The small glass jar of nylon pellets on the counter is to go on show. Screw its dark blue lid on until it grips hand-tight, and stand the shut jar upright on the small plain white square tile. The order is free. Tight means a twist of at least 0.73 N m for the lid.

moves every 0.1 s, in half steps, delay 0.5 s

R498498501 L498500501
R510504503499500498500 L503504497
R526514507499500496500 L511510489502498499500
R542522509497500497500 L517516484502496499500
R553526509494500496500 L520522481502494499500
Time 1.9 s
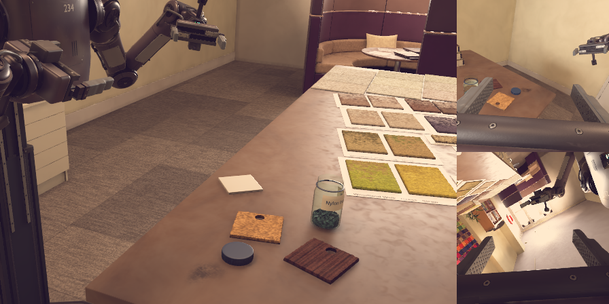C521 R438544459537507593416459536110e340561420 L484546555515507401402486484110e415586640

R555528508494500496500e524440473 L522522480502494499500
R550528506494500496500e527446476 L520520481502496499500
R540524503492502497500e532474483 L519520482502496499500
R538522502492502497500e541506490 L517520483502496499500
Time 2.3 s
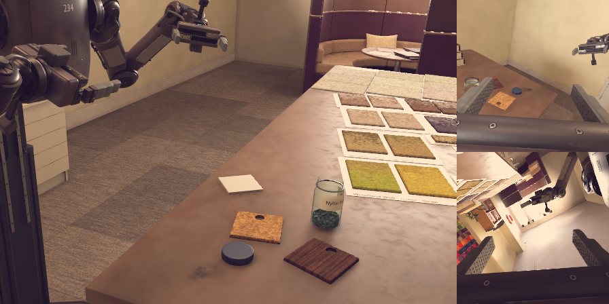C521 R444547460537507593415461536110e342557418 L486549553516508402402486483110e416586641

R536522505495500498500e551524493 L517518483502496499500
R541524505493500499500e559534496 L520520481502496499500
R559538507486500497500e583536497 L531528470504492499500
R578552507479498496500e603522498 L541540462504490499500
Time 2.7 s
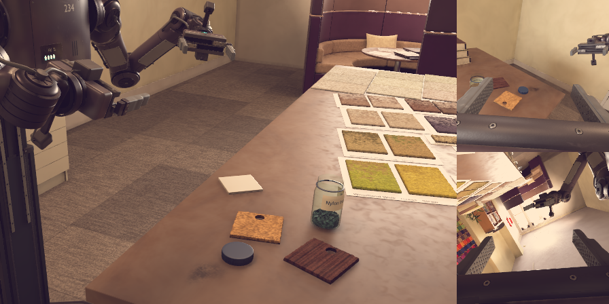C521 R455553461536511592414465538110e348547413 L492554548519509402403487479110e418586641

R587560506473496498500 L546546458504490499500
R585564502468498500478 L547546457504490500500
R578564501465498499500 L545544456506490500500
R568564498463496500500 L543544457506490498500
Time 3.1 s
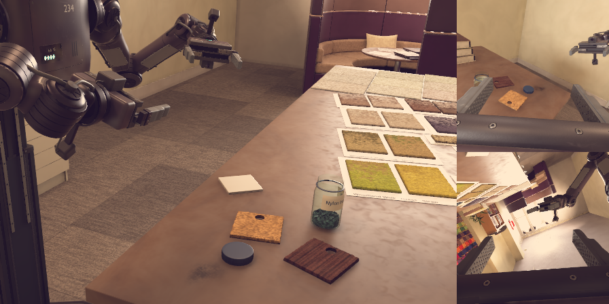C521 R465560462537516592413470540110e361554412 L497559543523511403404488475110e421586640

R559560496462494502500e587460517 L543544457504490499500
R553556492463494504500e579452520 L545544456504490499500
R547554488463496504500e571454521 L545546456506490498500
R538554487464496506500e564454524 L545544456506490498500
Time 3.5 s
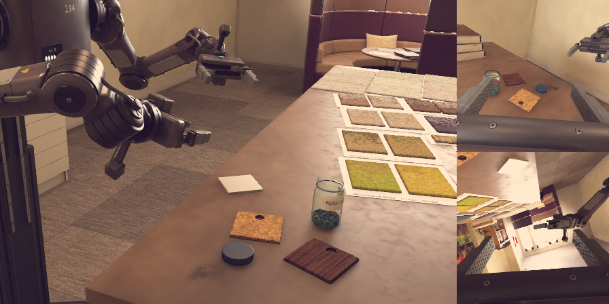C521 R485574462534536587412480543110e384553413 L508569533530515406406490468110e429587637

R533550487464496506500e561454527 L545544456504490499500
R529546486464494506500e563458533 L545544456504490499500
R524546484464494508500e561458538 L545544456504490499500
R521544483464494508500 L547542455504490500500
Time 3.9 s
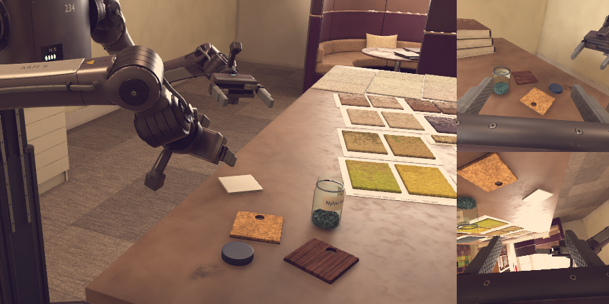C521 R497587461529559575410490543088e401544417 L518579523537517409408492461110e436590630

R517540483464494508500 L547544455506490500500
R512540482465494510500e554472554 L545544456506490498500
R511538480463494510500 L543544457504490499500
R509536479463492510500 L544544459504490499500e523508439
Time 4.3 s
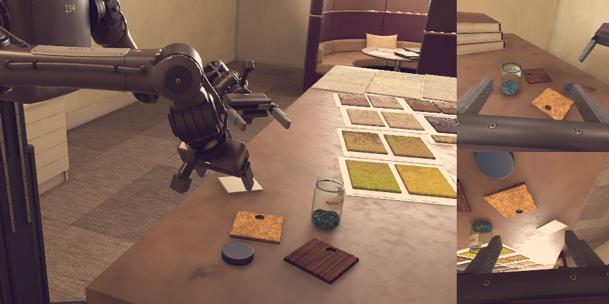C521 R504598457522579558409496541088e413535423 L529590513544520412411494454110e441594620

R505536481466492512500 L542540459504492499500e523504439
R503532480468494511500e547494569 L538536461504492499500
R501528480470494510500 L532530468504492499500
R498522484473494509500 L523524476504494499500
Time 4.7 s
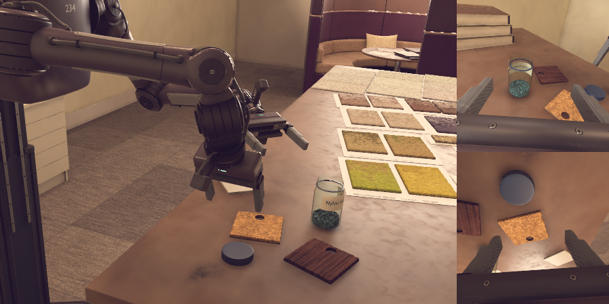C521 R508607452514593535407500536088e424529433 L539600503550523416415497448110e447596609

R496518489480496508500 L517516483502496499500
R494512491485498506500 L512512487502496499500
R494506496
hold
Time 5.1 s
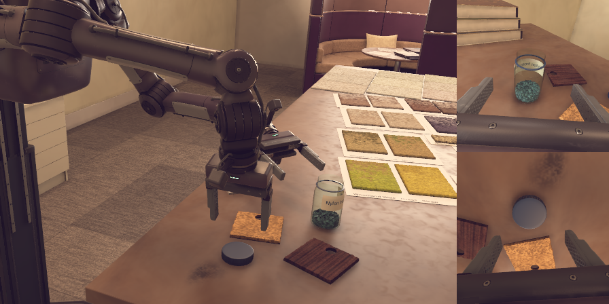C521 R510615447504599512405500531088e433527446 L548608494555525420418499443110e451596598

R494498500497500499500
hold
R492498501500500500500 L498498501
R492502501 L499500498
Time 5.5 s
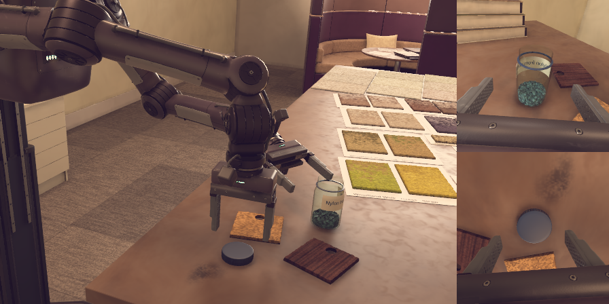C521 R511618445500600501404500529088e437529454 L552612491557526422419500441110e453596594

R494510500 L507508486
R494522502500500500491 L516516474500500500488
R494532502 L527524459e538476455
R493536503 L534528450e549462446
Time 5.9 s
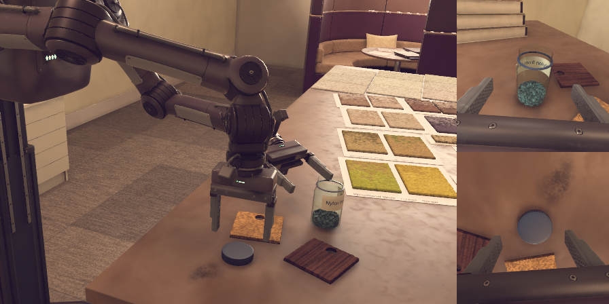C521 R511618445500600500404500529088e437529453 L552611491557526422419500441110e453596594

R493534503 L534522452e544460439
R494528500 L529514458e537462442
R494520500 L517508472e529466454
R492512501 L509502486e520472468
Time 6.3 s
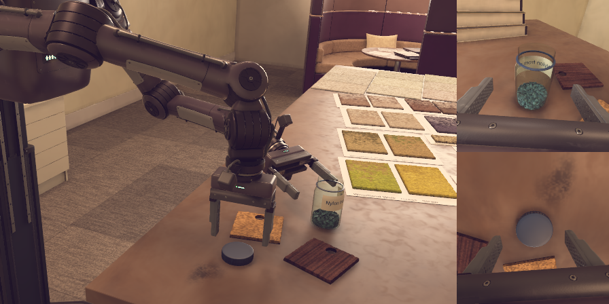C521 R511622446500600500404500529088e438532455 L555615486557526422419500441110e457593588

L502498495e513484478
hold
hold
R494498500500500500460 L498498501500500500460
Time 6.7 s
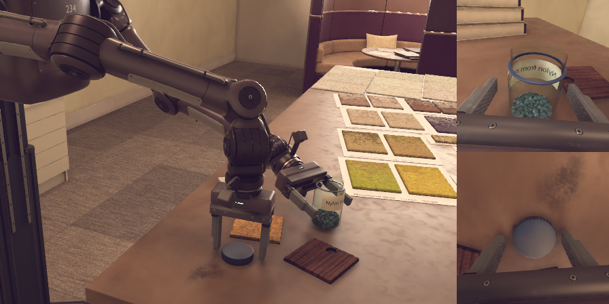C521 R511629445500600500404500529079e439536456 L562620476557526422419500441098e464586578

R494498500500500500460 L498498501500500500460
R493498503500500500460 L496498501500500500460
R493498503500500500460
R492498501500500500460 L496498501500500500460
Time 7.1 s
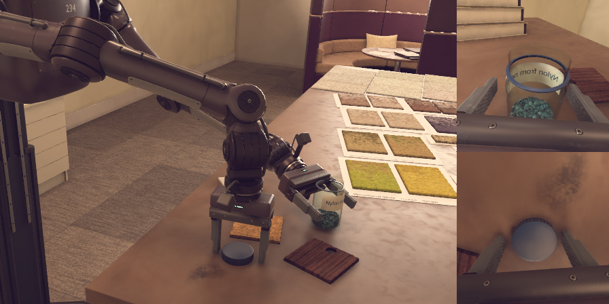C521 R511630446500600500404500529079e438537456 L563620475557526422419500441098e465585577

R492498501500500500490 L496496501500500500460
R492498501500500500490 L496496501500500500490
R492498501500500500490 L496496501500500500490
L496496501500500500490
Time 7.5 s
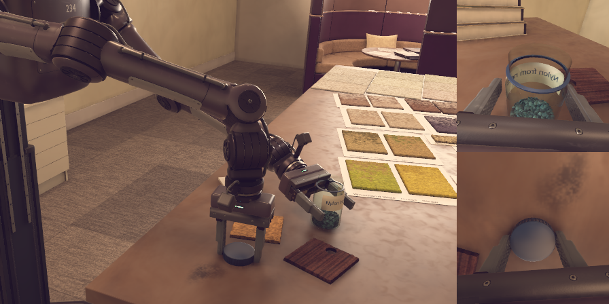C521 R511630446500600500404500529060e439537457 L563620475557526422419500441071e465585577

hold
R493494503 L494494502
R491480506499498498500 L487484505
R489462511499492498500 L471472509
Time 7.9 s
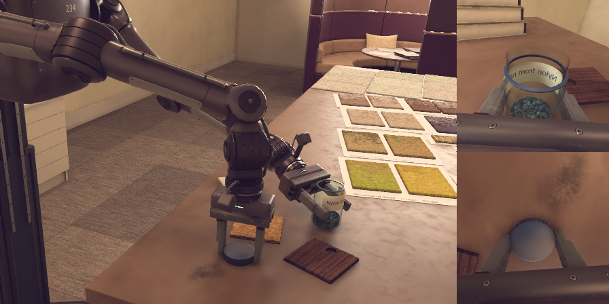C521 R511630446500600500404500529060e439537457 L563620475557526422419500441062e465585577

R487440520500486500500 L444470516499502498500
R487426538501480502500 L417478525499504498500
R486424555501472502500 L402488531498506501500
R484428573500466500500 L396494531498506501500
R483432580500466500500e496444517 L395498529500506500500e449528561
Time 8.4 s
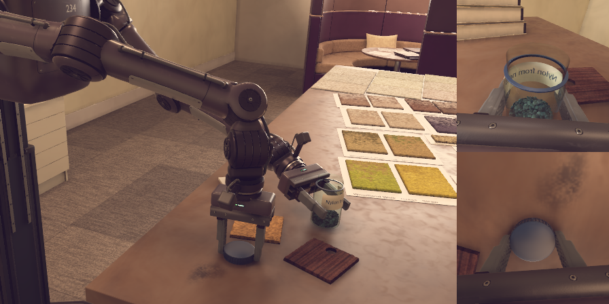C521 R511627446500600500404500527060e438533454 L562618476557526422419500441062e464587580

R483436582500466500500e500446526 L395498527500506500500e448522558
R484440584500464500500e502448536 L399498528499506498500e451514556
R483446587503464501500e502452542 L403498528499506498500e454506553
R483458591503466501500 L415500524500506500500e460502544
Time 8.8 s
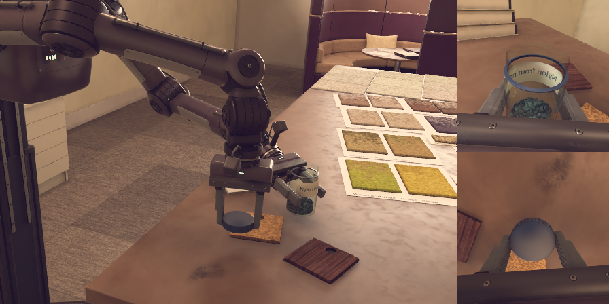C521 R509612456500600500400500509060e436521452 L544615481555526420418500443062e454594597

R483472593500468500500 L428502518500506500500
R486488583500474500500 L445512513
R487498565500480500500 L463520509
R491502547502486499500 L480522504
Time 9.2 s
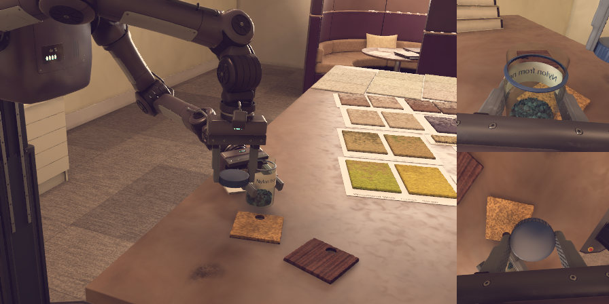C521 R506598474500600499402500482060e434508457 L522615488552526418415500447062e442598610

R494502528502490499500 L491518499
R494508513
R496516501
R497522497
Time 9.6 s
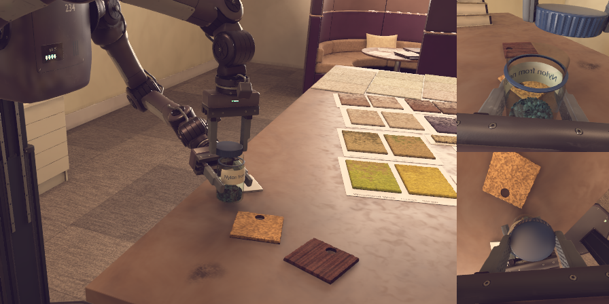C521 R503594493500600500408500461060e436504465 L508617492549526417414500449062e435598617

R495524498
R496520500
R497514499
R497508499
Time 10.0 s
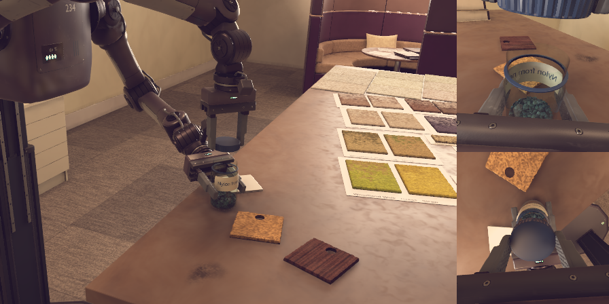C521 R503595499500600500410500456060e436505467 L506620492549526417414500449062e435598617

hold
hold
hold
hold
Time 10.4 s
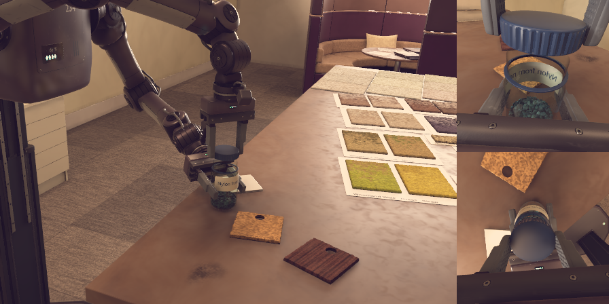C521 R503600499500600500410500456060e437508466 L506620492549526417414500449062e435598617

hold
R493496499 L496498500
hold
L495496498
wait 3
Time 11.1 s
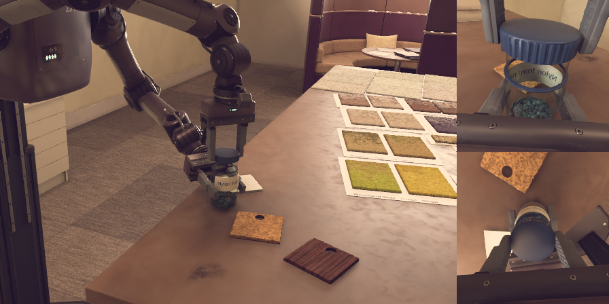C521 R503601499500600500410500456060e437508466 L506620492549526417414500449062e435598617

R496502500
R494506500
R496508500
R497506499
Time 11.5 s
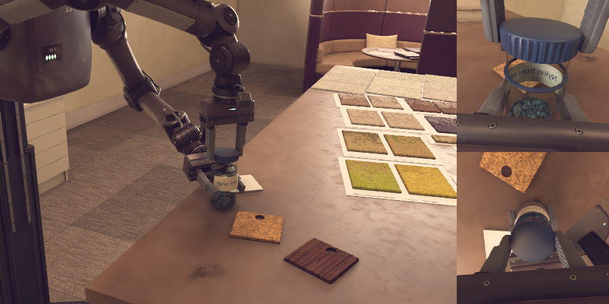C521 R502601499500600500410500456060e437508466 L506620492549526417414500449062e435598617

R497504499
R496504500
R497502497
hold
hold
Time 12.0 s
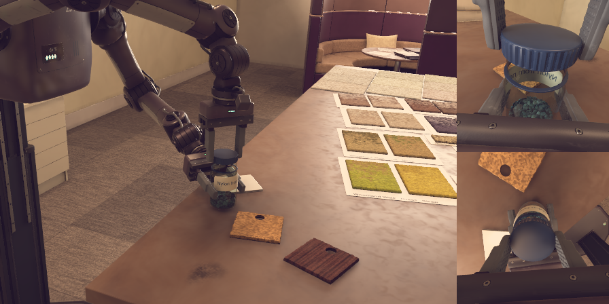C521 R502602499500600500410500456060e438509466 L506620492549526417414500449062e435598617

R498500501
R496500501
R494498502
R493498499
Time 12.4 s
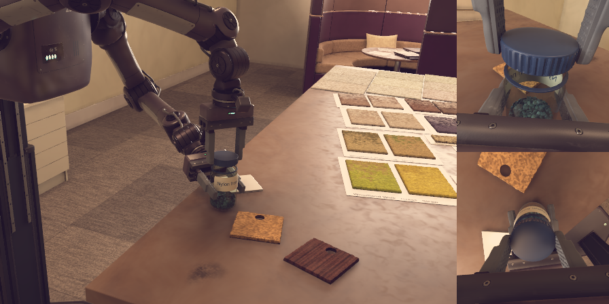C521 R502603499500600500410500456060e438509466 L506620492549526417414500449062e435598617

hold
R497502497
R497504499
R497508499
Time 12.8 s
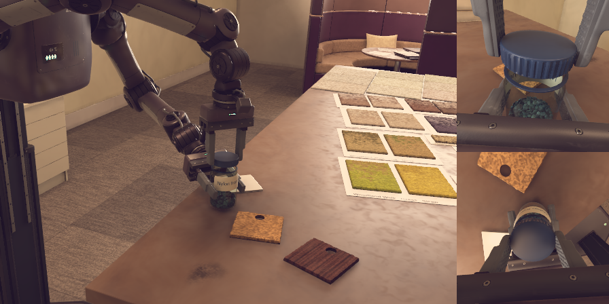C521 R502604499500600500410500456060e438509466 L506620492549526417414500449062e435598617

R496508500
R496506500
R496502500
hold
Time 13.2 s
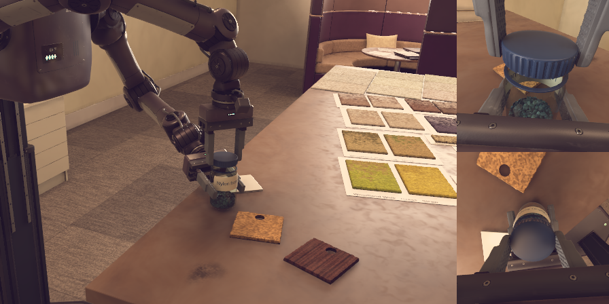C521 R502604499500600500410500456060e438509466 L506620492549526417414500449062e435598617

hold
R496502500500510500500
R496504500500532500500
R496506500500556500500
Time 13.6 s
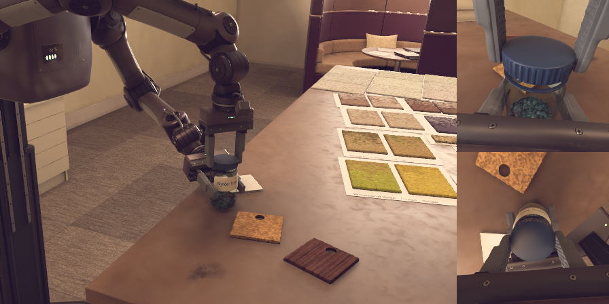C521 R502605499500600500410500456060e438510466 L506620492549526417414500449062e435598617

R497506499500578500500 L497496499500500500500
R497506499500590500500
R497504499500594500500
R497504499500596500500
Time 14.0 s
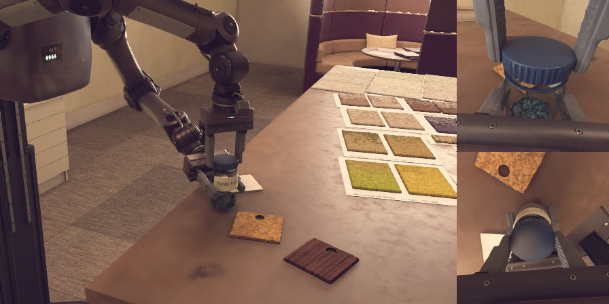C521 R502605499500600500408500461060e438511465 L506620492549526417414500449062e435598617

R497504497500596500500
R497506497500596500500
R497504497500596500500
R497504497500594500500
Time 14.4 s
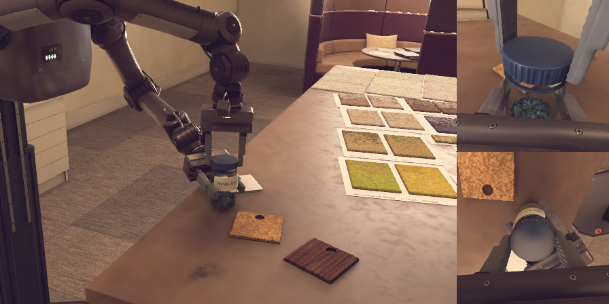C521 R502605499500600500402500519060e439516464 L506620492549526417414500450062e435598617

R495504498500594500500
R495504498500596500500
R495504498500596500500
R495504498500596500500
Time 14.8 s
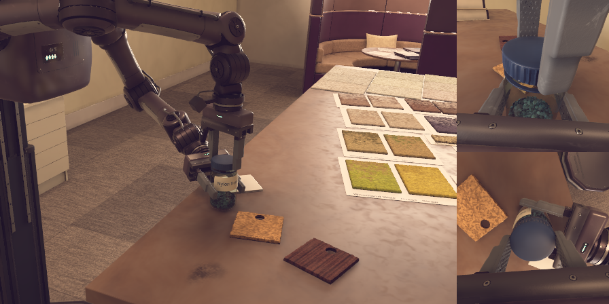C521 R502605499500600500438500579060e440520462 L506620492549526417414500450062e435598617

R495504498501596502500
R495502498501594502500
R495502498500594500500
R495502498500596500500 L498496501
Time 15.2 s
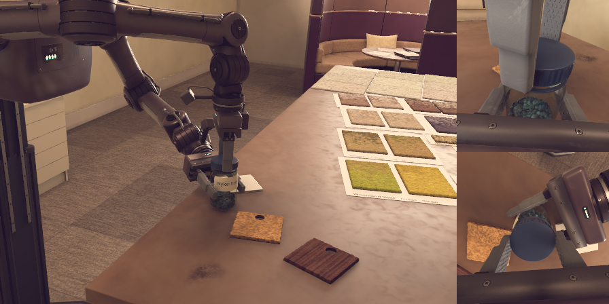C521 R502605499500600500504500600060e440525461 L506620492549526417414500450062e435598617

R495502498501596502500
R495502498501596502500
R495502498500596500500
R493502499500596500500
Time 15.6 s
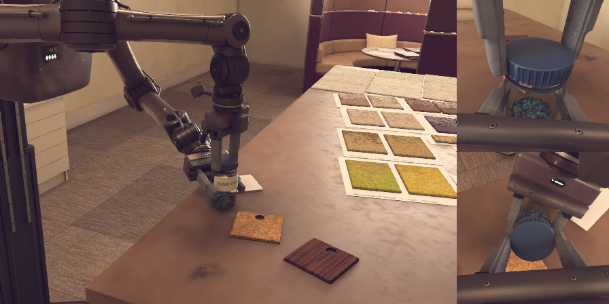C521 R502605498500600500568500573060e440526461 L506620492548526417414500450062e435598617

R493500499500596500500
R493500499501594502500
R495502498501594502500
R495502498500590500500
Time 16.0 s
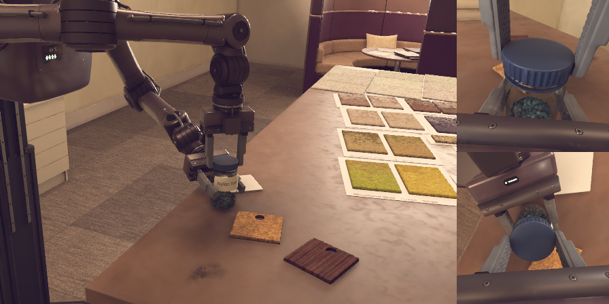C521 R502606498500600500599500511060e440526461 L506620492549527417414500450062e435598617

R495502498500580500500
R496502500502570499500
R496502500502558499500
R497502499500544500500
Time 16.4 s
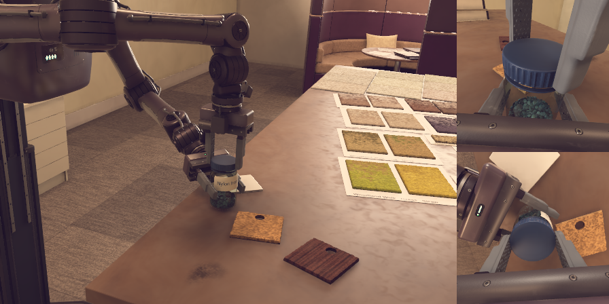C521 R502606498500600500582500443060e440526461 L506620492549526417414500450062e435598617

R497504497500530500500
R497504499502522499500
R497504499502520499500
R496504500503518501500
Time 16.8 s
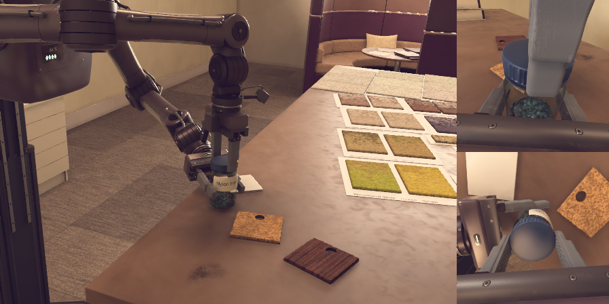C521 R502606498500600500544499410060e440526461 L505620492545526415412500453062e436597618

R496504500503516501500
hold
R496504501503512501500
hold
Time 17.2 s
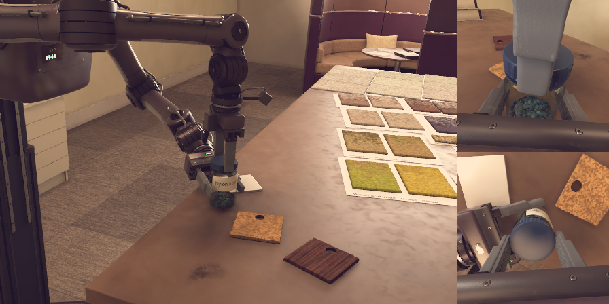C521 R502606498500600499532499405060e440526461 L505620492544526414411500454063e436597618

R494504502500512500500
hold
hold
R496504500503504501500e500492504
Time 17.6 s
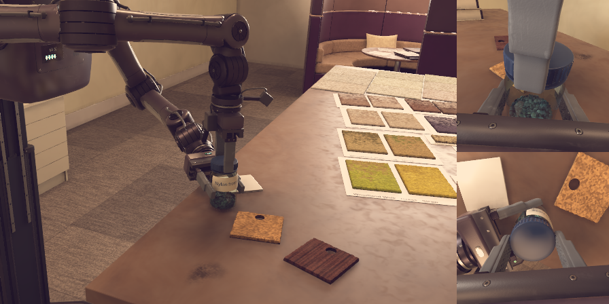C521 R502606498500600500528499404060e440526461 L505620492545526414411500454063e436597618

R496504500503498501519e499488503
R494504502500498500500
hold
hold
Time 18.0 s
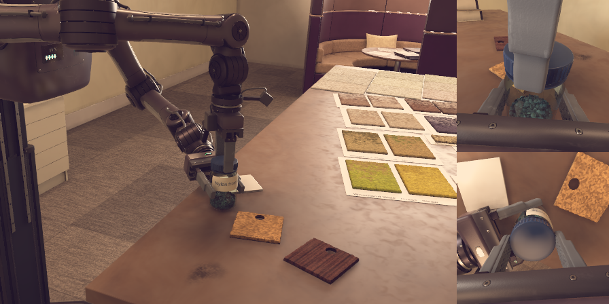C521 R502606498500600499528499404060e440526461 L505620492544525414411500454063e436597618

R494504500
hold
R497496499
R497482499500500496500e496484495
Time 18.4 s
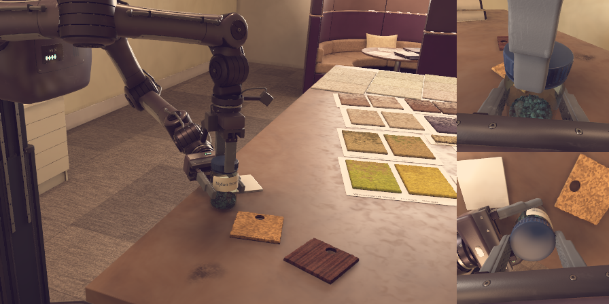C521 R502606498501600499531499405060e440524461 L506620493547526416413500451063e435598618

R497466497501500491500e490466485 L496496501
R490448485498500484500e476450462 L499486507
R479440470497500477500e460434443 L504474516
R462450448498500475500e442430424 L513470538500496500500
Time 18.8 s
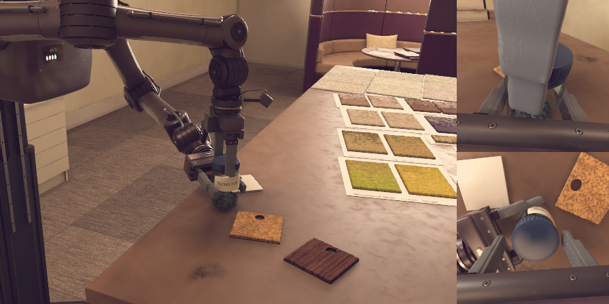C521 R502607498500600499530499404079e440524461 L506620492549526417414500449063e435598617

R447466433499500477500e426444413 L522476560500490500500
R441472429499500477500 L529486572499488498500
R445476432497500477500 L529494572499488498500
R454480439496500480500 L527498567500488500500
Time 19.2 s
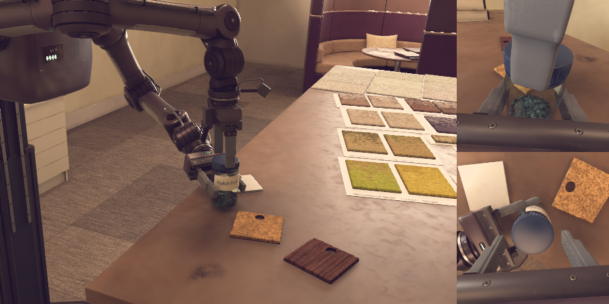C521 R501598497509600499529496405079e434513452 L506618494549526417414500449063e435597619

R461482451498500484500 L523502558500488500500
R471486466500500489500 L518508545500490500500
R481490480500500494500 L513514532500494500500e489500504
R492496490 L507516517
